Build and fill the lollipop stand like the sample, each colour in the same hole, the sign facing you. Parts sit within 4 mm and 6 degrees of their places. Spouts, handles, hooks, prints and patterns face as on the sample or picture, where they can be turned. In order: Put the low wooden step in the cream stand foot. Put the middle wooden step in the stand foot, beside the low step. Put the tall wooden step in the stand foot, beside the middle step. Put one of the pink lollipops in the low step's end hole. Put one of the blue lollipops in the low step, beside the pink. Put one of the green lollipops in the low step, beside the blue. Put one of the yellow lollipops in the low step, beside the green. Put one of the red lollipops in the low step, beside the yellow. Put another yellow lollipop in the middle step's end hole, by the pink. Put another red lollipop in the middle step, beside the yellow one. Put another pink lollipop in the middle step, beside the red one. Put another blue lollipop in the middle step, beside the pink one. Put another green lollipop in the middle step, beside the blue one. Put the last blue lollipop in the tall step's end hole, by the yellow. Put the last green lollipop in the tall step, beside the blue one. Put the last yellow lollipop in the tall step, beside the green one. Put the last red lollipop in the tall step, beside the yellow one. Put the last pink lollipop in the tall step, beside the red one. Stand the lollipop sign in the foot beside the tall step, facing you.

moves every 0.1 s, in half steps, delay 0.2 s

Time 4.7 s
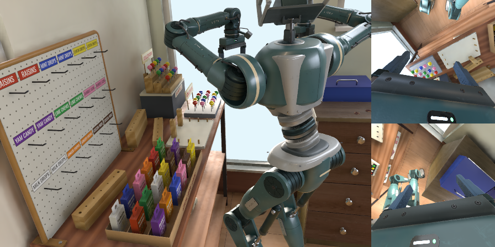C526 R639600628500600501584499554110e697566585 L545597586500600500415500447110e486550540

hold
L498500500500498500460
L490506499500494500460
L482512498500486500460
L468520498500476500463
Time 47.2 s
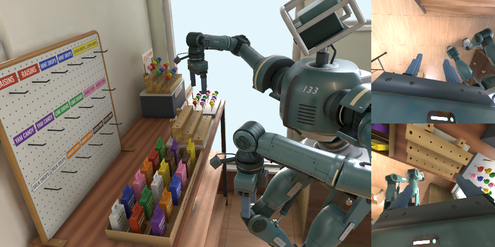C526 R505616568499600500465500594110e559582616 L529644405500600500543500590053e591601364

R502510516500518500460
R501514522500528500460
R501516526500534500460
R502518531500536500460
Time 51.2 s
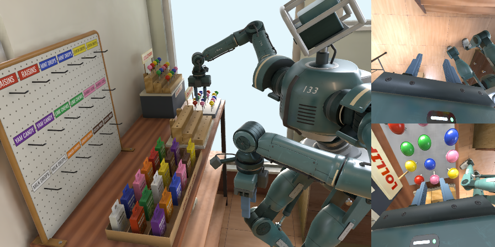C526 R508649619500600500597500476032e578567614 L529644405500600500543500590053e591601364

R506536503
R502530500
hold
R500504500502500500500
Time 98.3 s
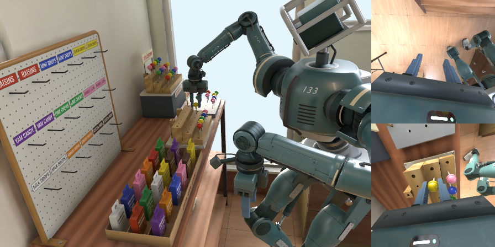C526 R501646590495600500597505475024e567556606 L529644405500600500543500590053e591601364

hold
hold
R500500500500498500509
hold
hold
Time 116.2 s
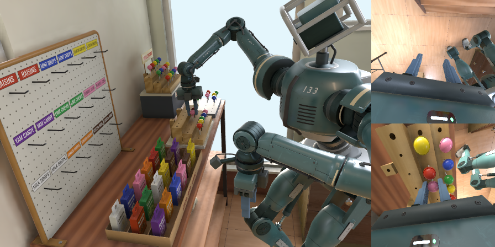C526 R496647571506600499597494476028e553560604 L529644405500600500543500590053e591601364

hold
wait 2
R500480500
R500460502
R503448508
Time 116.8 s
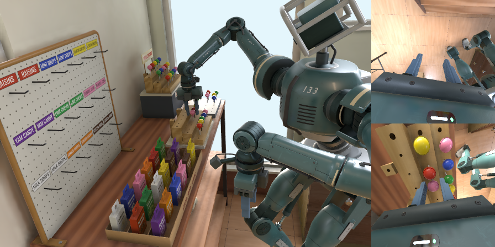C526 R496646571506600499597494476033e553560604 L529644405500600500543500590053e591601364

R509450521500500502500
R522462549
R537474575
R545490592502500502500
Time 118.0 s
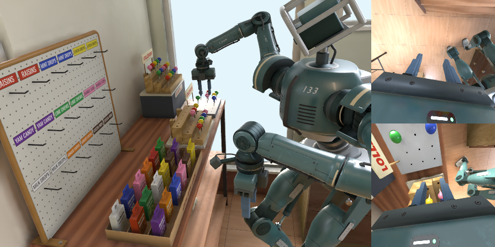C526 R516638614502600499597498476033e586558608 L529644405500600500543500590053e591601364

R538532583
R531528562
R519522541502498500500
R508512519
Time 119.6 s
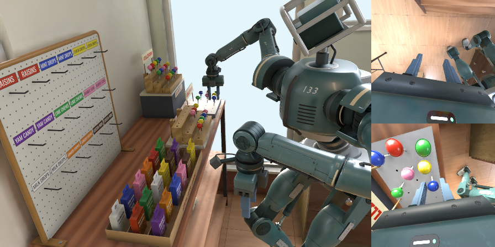C526 R527656636500600500597500476033e588565612 L529644405500600500543500590053e591601364

hold
R500500500
hold
R500500500500500500496
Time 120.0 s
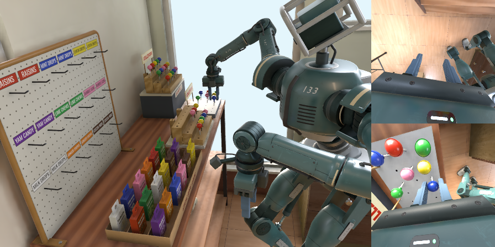C526 R527656636500600500597500476024e588565612 L529644405500600500543500590053e591601364

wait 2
R500482498
R502464496
R502456496
R501460492
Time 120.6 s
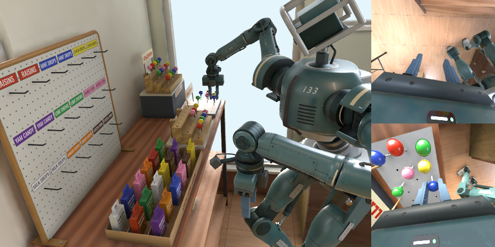C526 R527651635500600500597500476024e589564611 L529644405500600500543500590053e591601364

R493466479
R487466462
R475462438498500498500
R470458420
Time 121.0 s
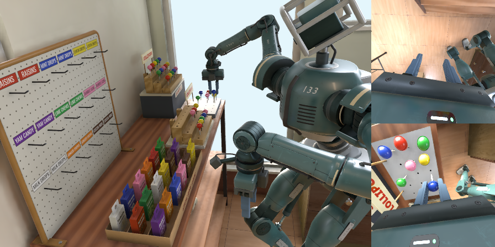C526 R525644629500600500597500476024e591560609 L529644405500600500543500590053e591601364

R465456409
R465454407498500498500
R465458407e478492497
R463458405e475506505
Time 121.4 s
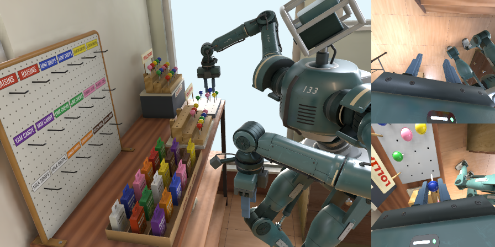C526 R518634611502600500597498476024e588555606 L529644405500600500543500590053e591601364

R461460405498500500500
R459460406498502498500
R457464406
R455466408496500498500
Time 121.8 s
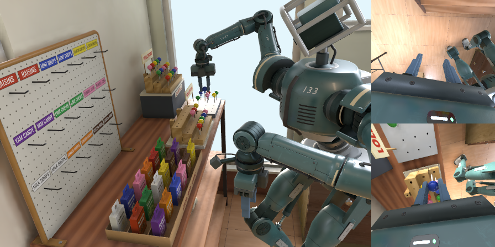C526 R511627593503600499597497476024e581555606 L529644405500600500543500590053e591601364

R453470407496500498500
R449478407e424484476
R449500411498500498500e421484468
R454524420e421492468
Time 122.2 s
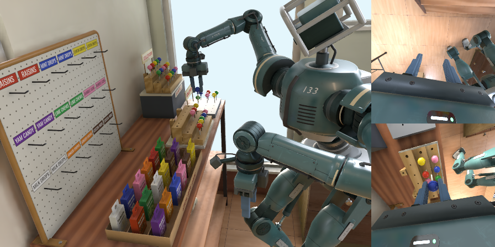C526 R502621573505600498597494476024e566553603 L529644405500600499543501590053e591601364

R465556441e432506477
R476574465498500500500e445512487
R488570482
R495552493
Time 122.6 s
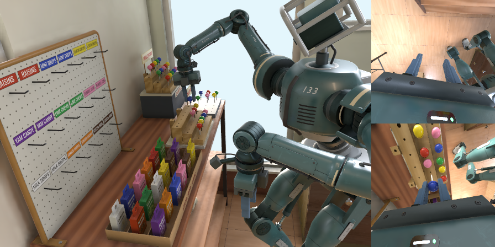C526 R494633560508600498597492476024e552553598 L529644405500600500543500590053e591601364

R498526498
hold
R500500502
hold
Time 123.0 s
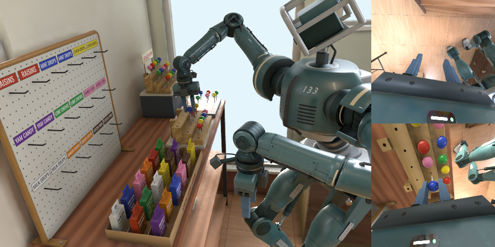C526 R493637559507600497597493476024e548554598 L529644405500600500543500590053e591601364

hold
R500504500
R500508500
R500512500
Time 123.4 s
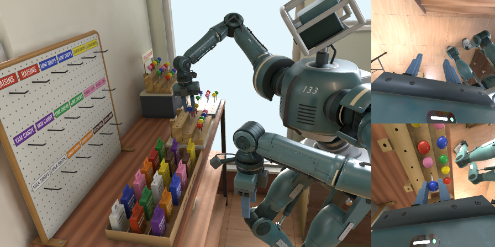C526 R493638559507600497597493476024e549555598 L529644405500600500543500590053e591601364

R500512500
R500512500
R500512500
R500512500
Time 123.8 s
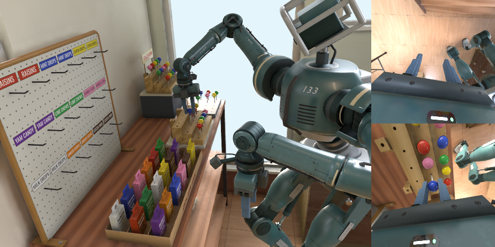C526 R493640559507600497597493476024e548555598 L529644405500600500543500590053e591601364

R500510500
R500510500
R500510500
R500512500
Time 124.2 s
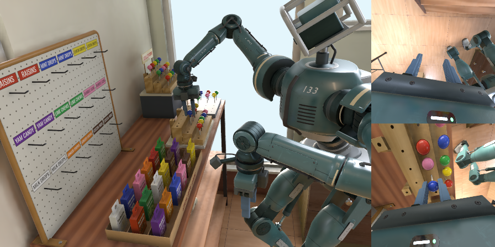C526 R493643559507600497597493476024e547556598 L529644405500600500543500590053e591601364

R500510500
R500510502
R500510502
R500512500
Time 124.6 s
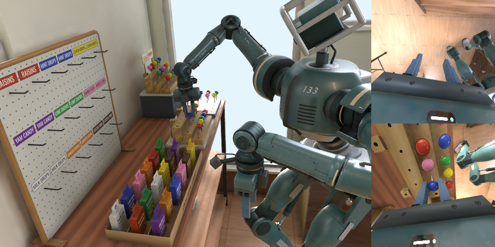C526 R493645559507600497597493476024e546557598 L529644405500600500543500590053e591601364

R500510500
R500506500
hold
hold
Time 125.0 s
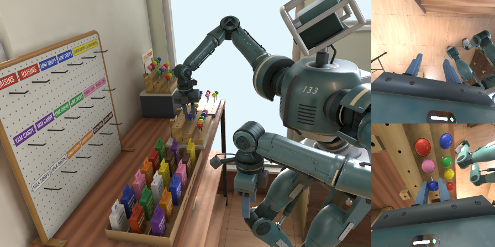C526 R493647560507600497597493476024e545558598 L529644405500600500543500590053e591601364

hold
R500500500500500500510
R500500500500500500509
hold
hold
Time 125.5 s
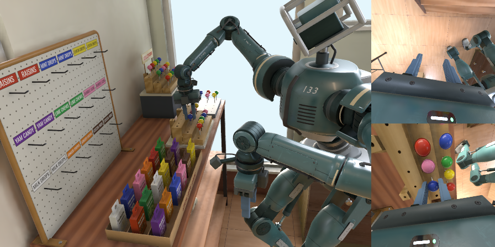C526 R493647559507600497597493476033e545558598 L529644405500600500543500590053e591601364

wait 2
R500480500
R500462500
R501458506
R502466516
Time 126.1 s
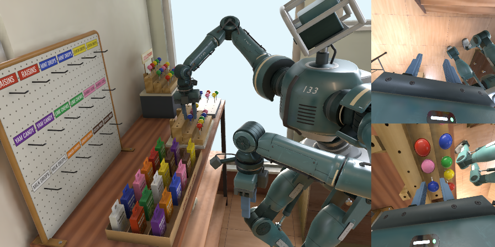C526 R493643560507600497597493476033e547556598 L529644405500600500543500590053e591601364

R505470541502500502500
R508472567
R511476592502500502500e557504527
R513484604502500502500e558504523
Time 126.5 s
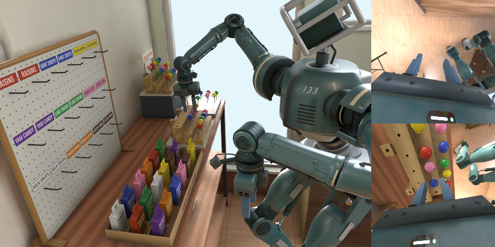C526 R494636568505600498597494476033e554556602 L529644405500600500543500590053e591601364

R515494609502500502500e554504521
R516504613502500502500
R516512613502500502500
R516518611502498502500
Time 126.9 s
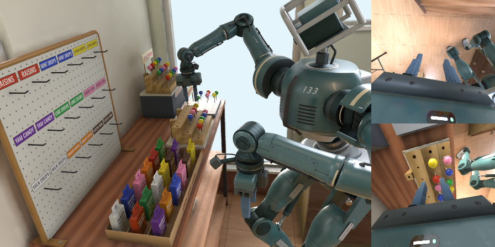C526 R497634587504600498597496476033e565558607 L529644405500600500543500590053e591601364

R518522611504498502500
R519526609
R517526609
R517528609502500502500
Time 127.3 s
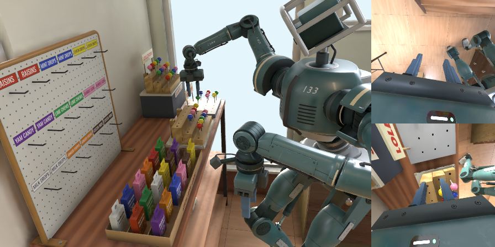C526 R501638614502600499597498476033e571561610 L529644405500600500543500590053e591601364

R517528603
R515528593
R511526572502500500500
R508522549
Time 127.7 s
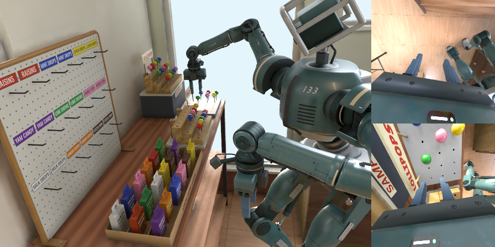C526 R504644635500600499597499476033e571567613 L529644405500600500543500590053e591601364

R503512525
hold
R500500500
hold
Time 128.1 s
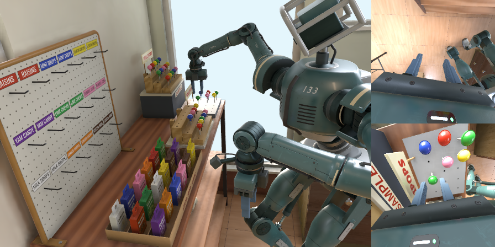C526 R505647642500600500597500476033e570569614 L529644405500600500543500590053e591601364

R500502500
R500518498
R499536496
R498544498
R500540498
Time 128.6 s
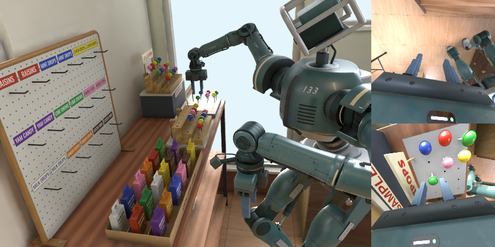C526 R505651642500600500597500476033e570570614 L529644405500600500543500590053e591601364

R500524500
hold
hold
R500498500500500500489
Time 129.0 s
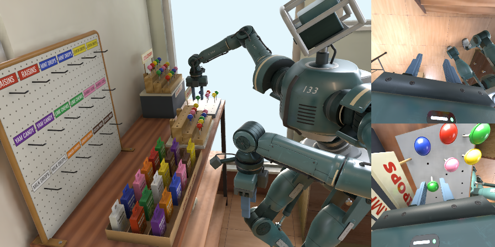C526 R505656642500600500597500476033e568572615 L529644405500600500543500590053e591601364

hold
hold
hold
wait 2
R500500500500500500496
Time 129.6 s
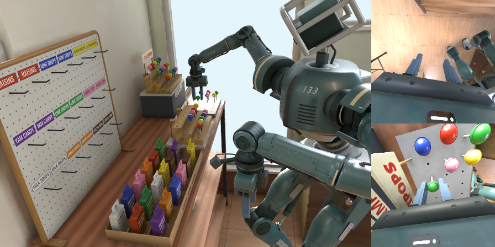C526 R505656642500600500597500476024e568572615 L529644405500600500543500590053e591601364

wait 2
R500482498
R502460496
R501436492
R498424482
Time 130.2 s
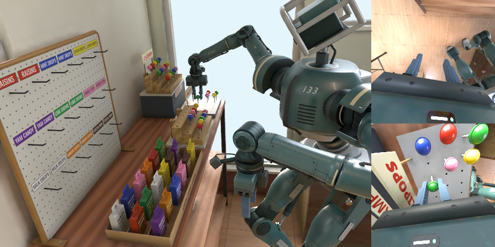C526 R505651641500600500597500476024e570571615 L529644405500600500543500590053e591601364

R493424457
R489432428
R485442409498500498500
R484454401
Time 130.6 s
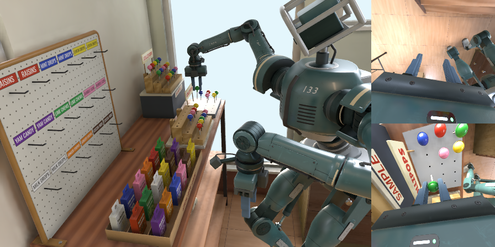C526 R504635630500600500597500476024e573563611 L529644405500600500543500590053e591601364

R482462399498502498500
R483464397
R483468395498500498500e484474480
R483470395498500498500e479474477
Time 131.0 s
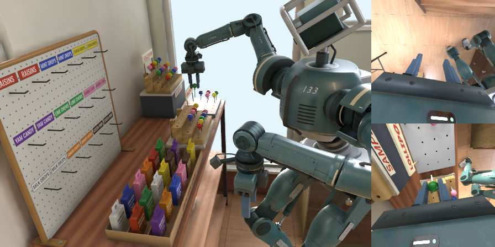C526 R500627608502600500597498476024e572557608 L529644405500600500543500590053e591601364

R483472395498500498500e472478478
R483474395498500498500e468480478
R483476393e465478473
R481478391498500498500e460476469
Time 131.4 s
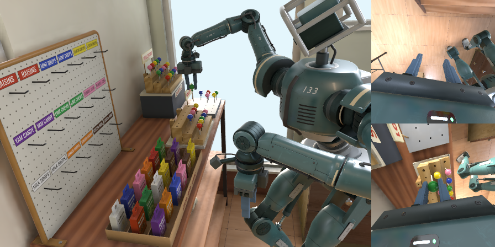C526 R497622589504600500597496476024e567552603 L529644405500600499543500590053e591601364

R481482393e456480468
R481490393498500498500e448496477
R485512397
R486538405496502498500e438510478
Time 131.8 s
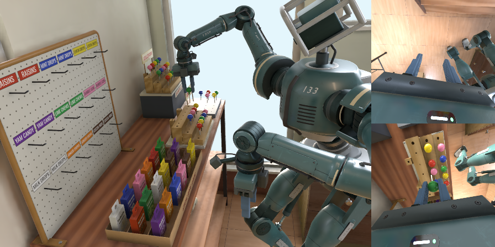C526 R494619566506600500597494476024e557548596 L529644405500600499543500590053e591601364

R489564430e441524489
R491580457e448528496
R495574479
R497552492
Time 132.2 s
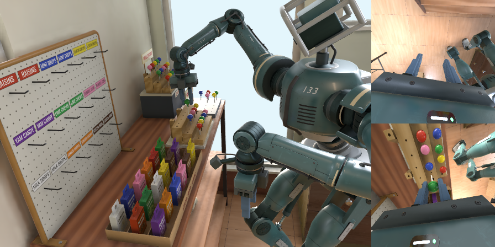C526 R492631551508600499597492476024e545551593 L529644405500600500543500590053e591601364

R500528498
hold
hold
hold
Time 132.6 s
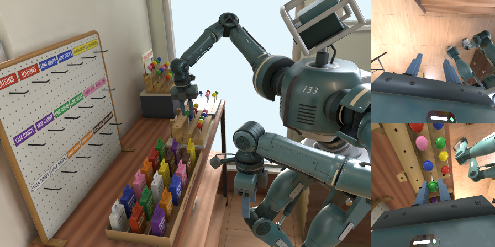C526 R491638549507600498597493476024e542553592 L529644405500600500543500590053e591601364

hold
R500502502
R500506500
R500510500
R498512500
R500512500
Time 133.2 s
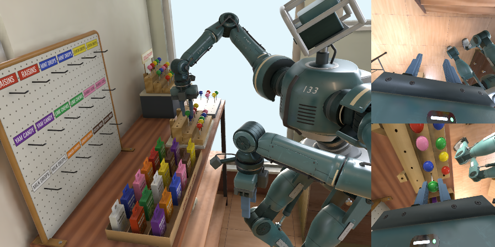C526 R491639550507600498597493476024e542553592 L529644405500600500543500590053e591601364

R500512500
R500512500
R500512500
R500510500
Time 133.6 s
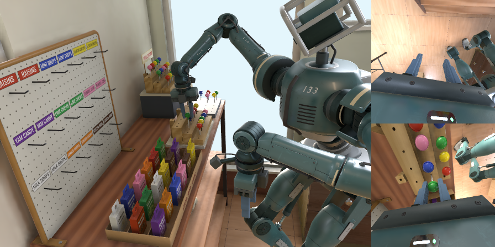C526 R491641550507600498597493476024e541554592 L529644405500600500543500590053e591601364

R500510500
R500510500
R500510500
R500510502498500500500
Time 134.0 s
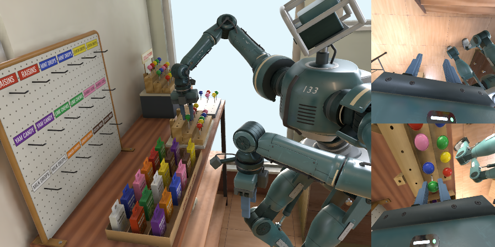C526 R491643550507600498597493476024e540555592 L529644405500600500543500590053e591601364

R500510502
R500510502
R500510500
hold
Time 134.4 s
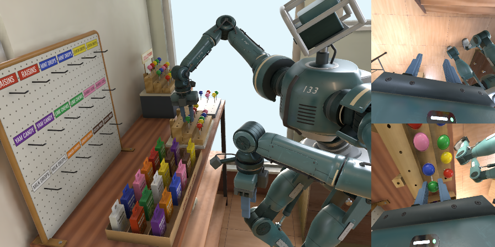C526 R491645550507600497597492476024e539556593 L529644405500600500543500590053e591601364

hold
R500500500
hold
R500500500500500500510
R500500500500500500509
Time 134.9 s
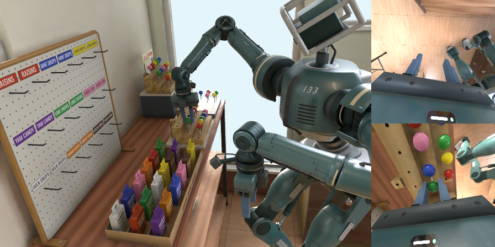C526 R491647550507600497597492476024e539556593 L529644405500600500543500590053e591601364

hold
hold
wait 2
R500478500
R500458502
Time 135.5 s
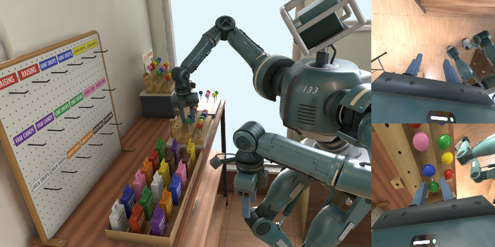C526 R491646550507600497597492476033e539556593 L529644405500600500543500590053e591601364

R503450510
R507456527
R511466560
R515478591
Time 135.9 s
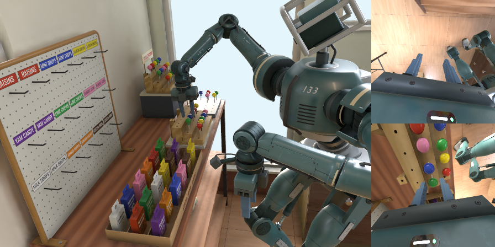C526 R492637552507600497597493476033e544554595 L529644405500600500543500590053e591601364

R519490607502498502500e567518547
R520496613e568512537
R522500616e563510530
R522502618502500500500e556508523
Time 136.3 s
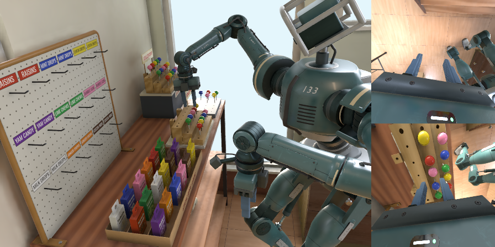C526 R495634573505600498597494476033e558558605 L529644405500600500543500590053e591601364

R521504620502500502500e552504517
R520504617
R520502617504500502500
R521502620
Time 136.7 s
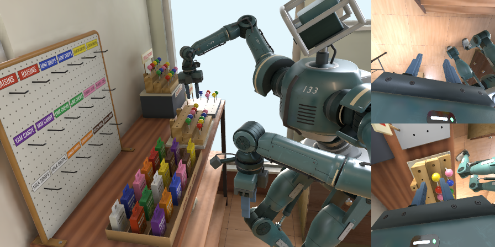C526 R499634598504600497597495476033e569560609 L529644405500600500543500590053e591601364

R521502620
R519504619502500502500
R520506617
R522506618502498502500
